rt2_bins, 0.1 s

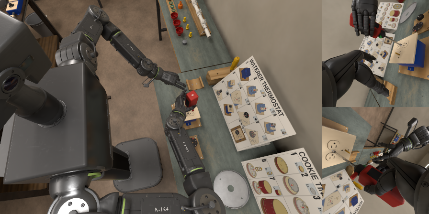R 456 126 240, 89 27 -36, -35 92 -17, 36, tips 18 10 104, 17 60 106, 2 57 106, -10 55 102, -24 83 88. L 417 260 182, 45 7 -89, -71 62 -32, 81, tips 13 10 103, 20 -89 104, 5 -90 105, -8 -33 55, -18 -33 50. Base. Camera 286 -184 953, 3 40 -92, 98 -20 -6

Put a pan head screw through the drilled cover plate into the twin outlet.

0 128 128 127 128 128 128 189 128 128 128 128 128 128 128 128 128 128 128 128 128 128 128 128 128 128 128 128 128 0 128 128 128 128 128 128 128 128 128 128 128 128 128 128 128 128 128 128
